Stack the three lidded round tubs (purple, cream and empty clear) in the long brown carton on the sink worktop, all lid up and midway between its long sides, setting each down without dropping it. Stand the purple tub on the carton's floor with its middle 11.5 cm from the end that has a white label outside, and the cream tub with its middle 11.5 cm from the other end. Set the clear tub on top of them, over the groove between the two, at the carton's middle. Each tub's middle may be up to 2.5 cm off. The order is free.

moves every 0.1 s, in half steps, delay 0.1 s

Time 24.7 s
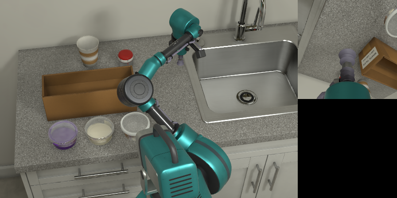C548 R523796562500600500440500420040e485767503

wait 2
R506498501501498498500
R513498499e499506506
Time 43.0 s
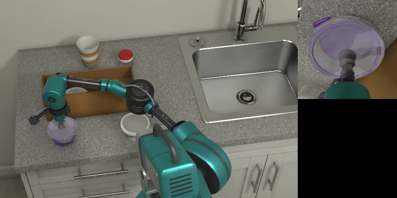C548 R418839528500600500424500565000e487801528

R508396508504512502500
R520406524504516502500
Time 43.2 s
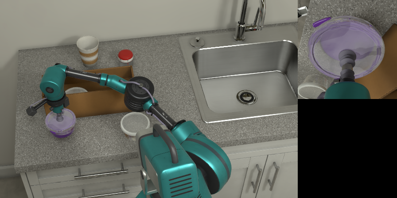C548 R418827529500600501425499566000e487795526

R536420547505520502500
R551446567507522503500
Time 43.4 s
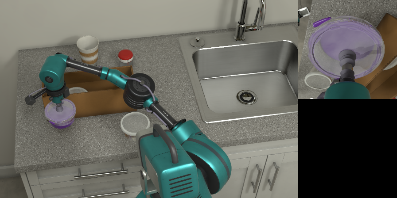C548 R420817531499600502429498570000e488790525

R559470579508524501500
R564488583506524501500
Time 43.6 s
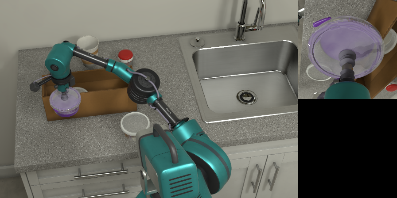C548 R425810538498600505435495576000e492786527

R566496584507522503500
R566500584507522503500
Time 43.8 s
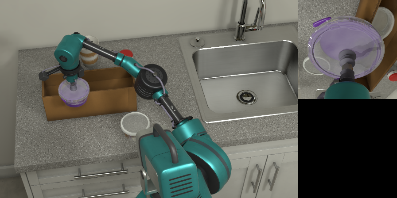C548 R432809547498600508442493581000e498786531

R566500584505522502500
R562500582505520502500
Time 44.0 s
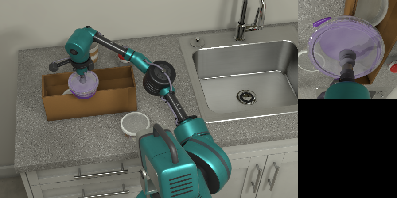C548 R440809557497599511450489586000e505786535

R556498575506518501500
R543498556504514500500
